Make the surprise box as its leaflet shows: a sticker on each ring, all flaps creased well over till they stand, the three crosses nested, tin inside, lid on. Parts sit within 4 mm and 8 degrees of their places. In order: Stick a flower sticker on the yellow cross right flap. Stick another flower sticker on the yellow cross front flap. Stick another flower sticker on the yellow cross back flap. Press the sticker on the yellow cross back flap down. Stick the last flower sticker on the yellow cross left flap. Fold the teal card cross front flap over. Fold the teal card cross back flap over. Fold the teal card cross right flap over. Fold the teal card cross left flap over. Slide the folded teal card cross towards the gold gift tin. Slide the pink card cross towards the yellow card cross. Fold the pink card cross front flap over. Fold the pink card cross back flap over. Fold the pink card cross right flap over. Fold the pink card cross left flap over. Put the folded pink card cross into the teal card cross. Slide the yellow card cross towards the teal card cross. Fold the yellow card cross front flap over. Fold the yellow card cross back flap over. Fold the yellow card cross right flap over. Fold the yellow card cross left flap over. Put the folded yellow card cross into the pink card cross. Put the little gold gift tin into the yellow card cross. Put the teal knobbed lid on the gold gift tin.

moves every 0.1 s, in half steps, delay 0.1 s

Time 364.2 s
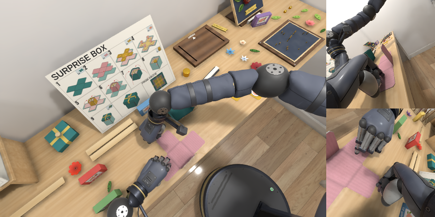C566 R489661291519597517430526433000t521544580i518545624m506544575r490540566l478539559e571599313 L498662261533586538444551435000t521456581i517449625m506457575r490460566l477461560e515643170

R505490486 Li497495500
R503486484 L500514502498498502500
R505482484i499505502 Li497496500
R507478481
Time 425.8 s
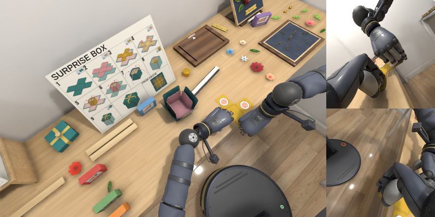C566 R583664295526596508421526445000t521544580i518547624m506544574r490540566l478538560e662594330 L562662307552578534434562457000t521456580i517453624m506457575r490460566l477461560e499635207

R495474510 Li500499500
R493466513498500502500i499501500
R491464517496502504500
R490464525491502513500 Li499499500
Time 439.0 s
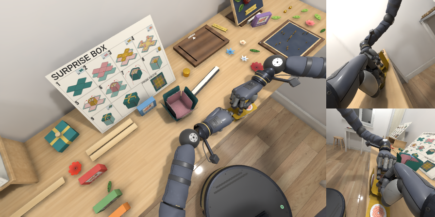C566 R573658314486584448411466469000t521544580i518546624m506544574r490540566l478538560e673613323 L563662307552578534434562458000t521456581i517449625m506457575r490460566l477461560e499635207

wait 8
Li500502499
Li500502499
Li500502499
Li500502499
Li500502499
Li500502499
Li500502499
Li500502499
Li500502499
Li500502499
Li500502499
Li500502499
Li500502499
Li500502499
Li500502499
Li500502499
Ri499500500 Li500502499
Ri499500500 Li500502499
Ri500500499 Li500502499
R502500504502500498500i500500499 Li500502499
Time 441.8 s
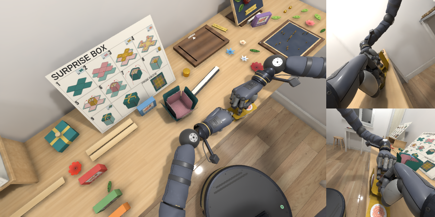C566 R573658314486584448411466469000t521544580i517548625m506544574r490540566l478538560e673613323 L563662307552578534434562458000t521456581i517449625m506457575r490460566l477461560e499635207

R525490514508502495500i500499500 Li500502499
R546478529516504493500 Li500502499
R546472531522508492500
R532474526525510490500i500499500 Li500502499
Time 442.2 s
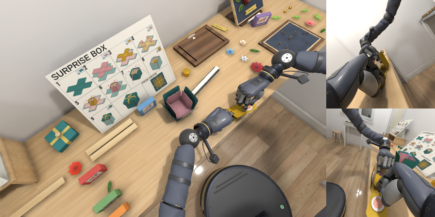C566 R580655318488589456409472469000t521544580i517548625m506544574r490540566l478538560e678609324 L563662307552578534434562458000t521456581i517449625m506457575r490460566l477461560e499635207

R505478516529510490500e521452509 Li500502499
R480482507531510492500e501456512
R460490503531508492500e477462516
R452496502529506492500e457464519
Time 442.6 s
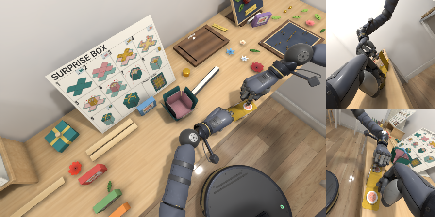C566 R580651321492597478405485471000t521544580i517547624m506544574r490540566l478538560e683599325 L563662307552578534434562458000t521456581i517449625m506457575r490460566l477461560e499635207

R461498511520508495500e467478512
R478498522508512497500e484492505
R491500519500508500500e492496503 Li500502499
R501502508498504500500e502498500 Li500502499
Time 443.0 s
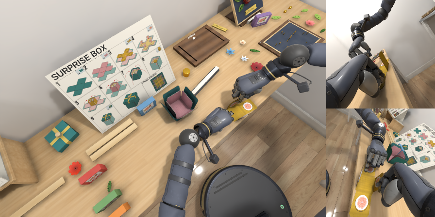C566 R573650324494599490403492477000t521544580i517548624m506544574r490540566l478538560e677594328 L563662307552578534434562458000t521456581i517449625m506457575r490460566l477461560e499635207

R512502505500514498500 Li500502499
R525500506502528494500
R531500508501534492500 Li500502499
R531502510499534492500 Li500502499
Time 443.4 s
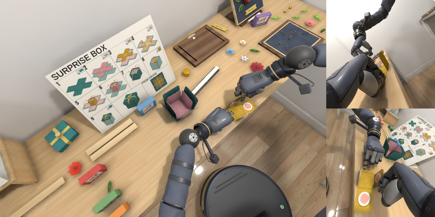C566 R577650326496599491401495491000t521544580i517548624m506544574r490540566l478538560e680592328 L563662307552578534434562458000t521456581i517449625m506457575r490460566l477461560e499635207

R529504508499534490500
R527504506499534488500
R526506504499534488500
R524506504497532488500
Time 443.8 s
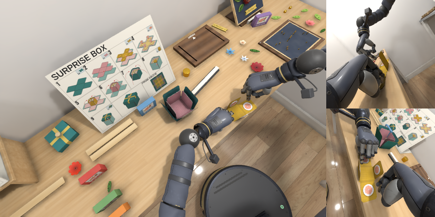C566 R584651327501600491401502517000t521544580i517548624m506544574r490540566l478538560e685589326 L563662307552578534434562458000t521456581i517449625m506457575r490460566l477461560e499635207

R522506504497532486500
R522508504497534486500e500492500
R522508502497532486500e500488502
R524508502497532486500
